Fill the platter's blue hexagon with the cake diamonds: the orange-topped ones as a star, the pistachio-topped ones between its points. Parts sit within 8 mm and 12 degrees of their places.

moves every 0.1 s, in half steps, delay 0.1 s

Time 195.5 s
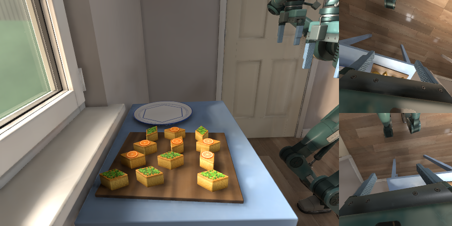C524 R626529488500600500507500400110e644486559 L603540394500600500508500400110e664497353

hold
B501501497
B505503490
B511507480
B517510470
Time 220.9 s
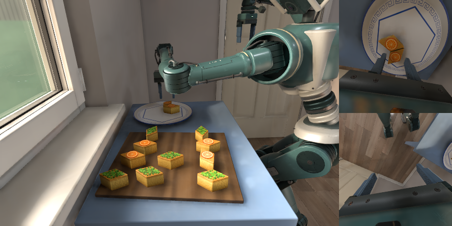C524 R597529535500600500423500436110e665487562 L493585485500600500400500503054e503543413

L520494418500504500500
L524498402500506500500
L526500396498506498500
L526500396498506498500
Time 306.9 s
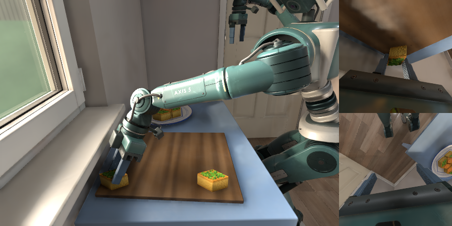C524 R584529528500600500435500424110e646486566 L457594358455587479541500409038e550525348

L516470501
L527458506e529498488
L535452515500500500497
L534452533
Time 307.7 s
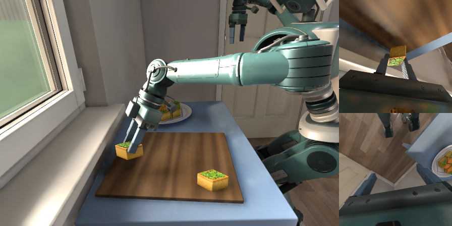C524 R584529528500600500435500424110e646486566 L468579373454587479542500409035e557523345

L502498601500498500500
L499500602
L499500602
L502500601
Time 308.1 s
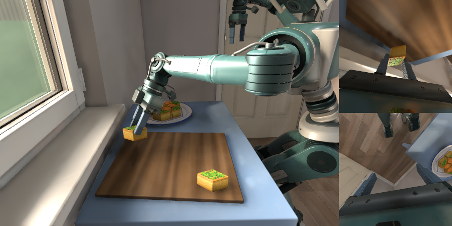C524 R584529528500600500435500424110e646486566 L468579395455586478543500410034e545526351

L506500600502498501497
L508500600
L510500601501498498500
L514500602
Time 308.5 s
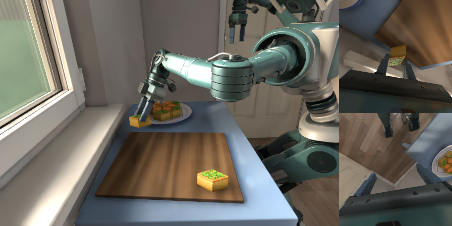C524 R584529528500600500435500424110e646486566 L469579417455586478544500410033e530532361

L518500601
L519500599500498500500e448518579
L519500599
L520498602
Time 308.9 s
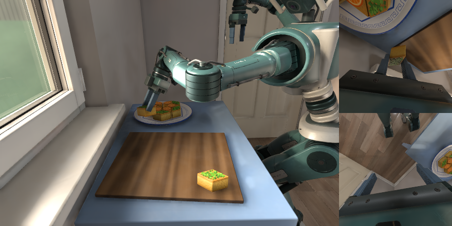C524 R583529528500600500435500424110e646486566 L473579440456587477546500411033e518538378

L520500602500498500500
L519500599
L519500599e477496593
L520500602e482478597
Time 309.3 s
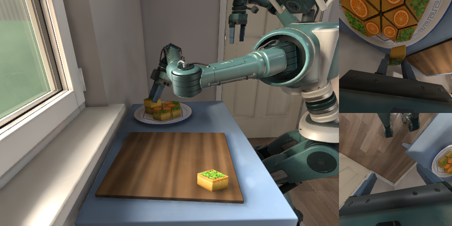C524 R583529528500600500435500424110e646486566 L477579462456587477547500412033e509541398

L520498602502498501500e488462599
L520500602e495454596
L519500597e503466597
L518508589500500500500e509488590
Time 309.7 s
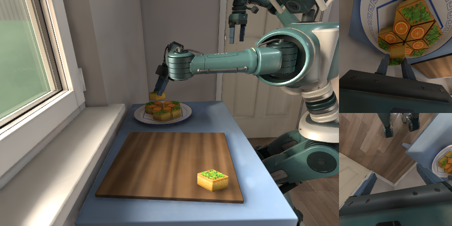C524 R584529528500600500435500424110e646486566 L481579484456587476548500412033e507534420

L517520576e512500579
L513522556e512510558
L506516537502498501500e510512538
L503510518e505508518
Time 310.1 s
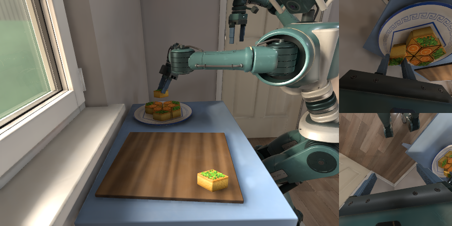C524 R584529528500600500435500424110e646486566 L484582499456587476548500412033e509533437

L501504504e501500504
hold
hold
L501524498500502500500
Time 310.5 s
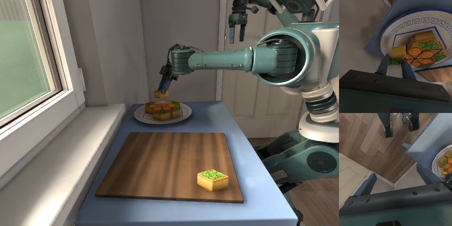C524 R584529528500600500435500424110e646486566 L484583501456587476549500413033e510534439

L501546498498502499500
L501550498
L502542501
L502530501
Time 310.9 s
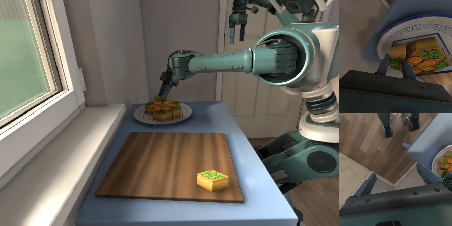C524 R583529528500600500435500424110e646486566 L485592500456587475548499412033e510538439

L500520500
hold
L500502500
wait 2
L500500500500500500513
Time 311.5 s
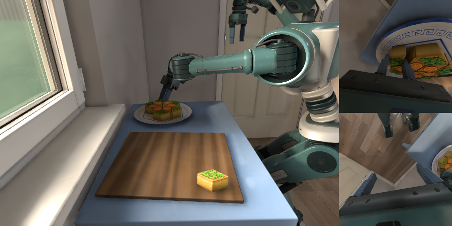C524 R584529528500600500435500424110e646486566 L485596500456586476548500412033e510540439

hold
hold
hold
L500484500
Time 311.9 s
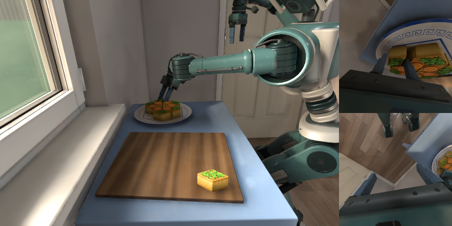C524 R584529528500600500435500424110e646486566 L485596500456586476548500412046e510540439

L500456500
L498446506
L492462514
L482482534e511482534
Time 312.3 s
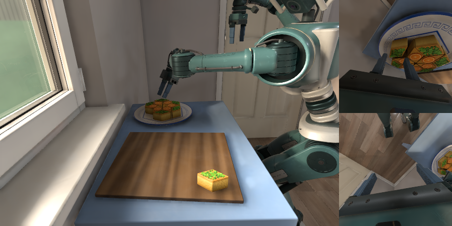C524 R584529528500600500435500424110e646486566 L484587501456587476548500412046e510537439

L469496557
L469508557
L481522536
L491536516
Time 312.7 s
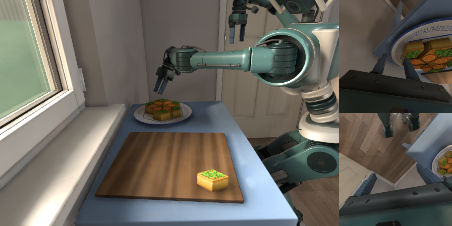C524 R584529528500600500435500424110e646486566 L478587512456586475548499413046e514535450

L496548505
L502542494
L508520488
L509504484
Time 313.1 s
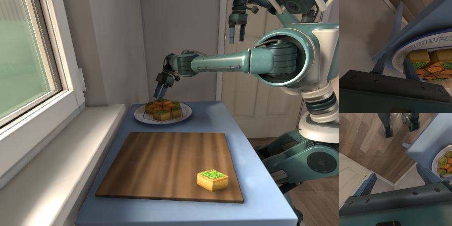C524 R583529528500600500435500424110e646486566 L478596512456586475548500412046e515540452

L506500485
L505500489
hold
hold
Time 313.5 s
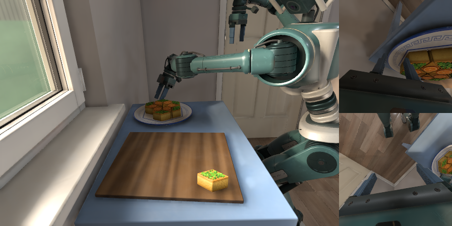C524 R584529528500600500435500424110e647486566 L480596509456586476548500412046e514540449

hold
L499472504
L499444504
L501440496502500499500e493466494
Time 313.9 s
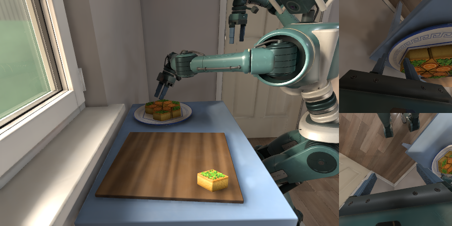C524 R583529528500600500435500424110e647486566 L479591510456586476548500412046e514539449

L504452485503500497508e489468474
L510468459504502493500
L519484437505502489500
L523494415506502485500
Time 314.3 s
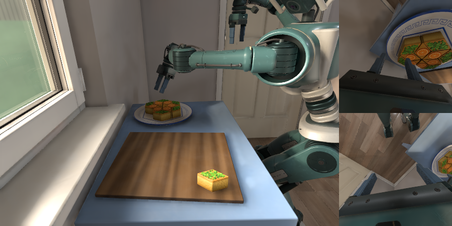C524 R584530528500600500435500424110e646486566 L481582504459589479547501412054e511533443

L526502403507504483500
L529504400509504482500
L530504398509502482500
L530504398508502479500e508500381
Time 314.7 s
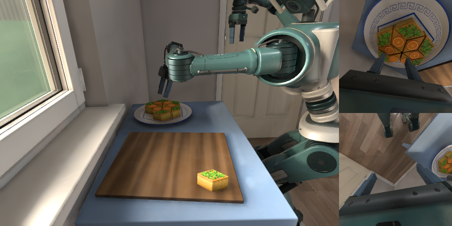C524 R583529528500600500435500424110e647486566 L487582483470594486545501411054e507535419

L530504398509504478500e518498382
L530502398509504478500e527500385
L530502398508504479500e537496388
L530502398508502481500
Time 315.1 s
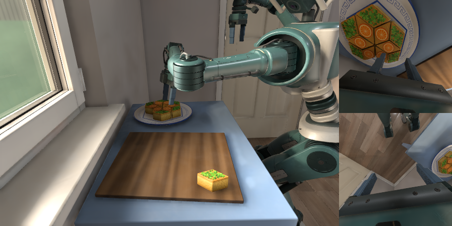C524 R584529528500600500435500424110e647486566 L494583461485599493543500409054e510535393

L530500398507502483500
L530502398506504485500
L527502400504504487500
L526500397503504490500
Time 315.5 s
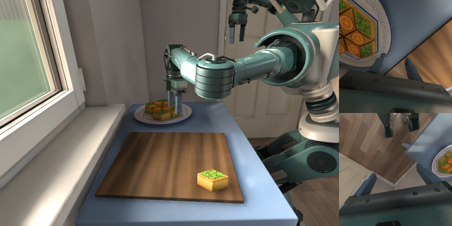C524 R583529528500600500435500424110e647486566 L501583438496600499540501408054e523533370

L526500397502504494500
L526500397
L526500397499502498500e595488438
L524502397498504499500e599492448
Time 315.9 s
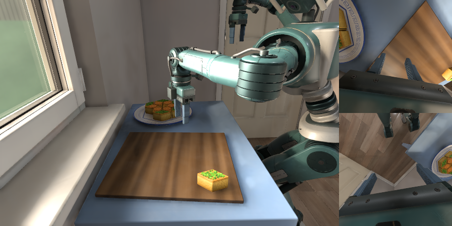C524 R584529528500600500435500424110e646486566 L507583416500600501538501408054e542529352

L523502398500504500500
L524500397500504500500
L526500397
L526500397498502499500e594494484
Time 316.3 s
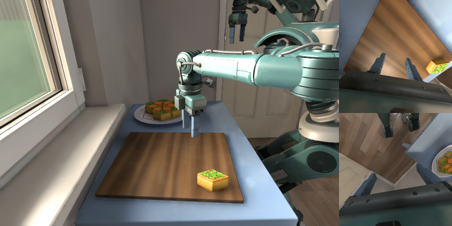C524 R584529528500600500435500424110e646486566 L512583393500600501535501406054e565527342

L524500397498504499500e586504490
L524500397
L524500397500504500500
L523500407
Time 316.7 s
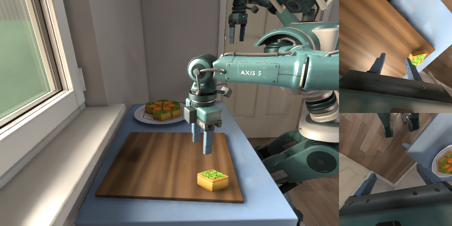C524 R584529528500600500435500424110e646486566 L518583370500600501533501406054e585527340

L519500422498504499500
L512500443
L509500463e514506502
L505500483
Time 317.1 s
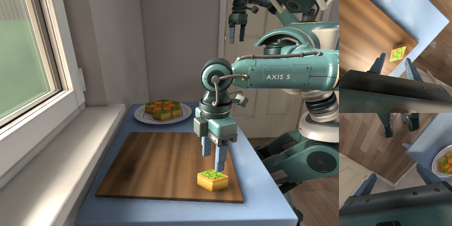C524 R584529528500600500435500424110e646486566 L522583355500600501531500405054e595526341

hold
L500500500
hold
L500504500
L499518504
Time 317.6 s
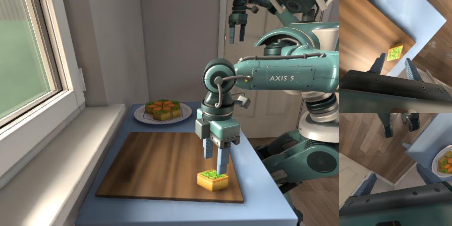C524 R584529528500600500435500424110e646486566 L522583353500600500531500405054e596527341

L496534505
L497544503
L498546499499500502497
L500536500
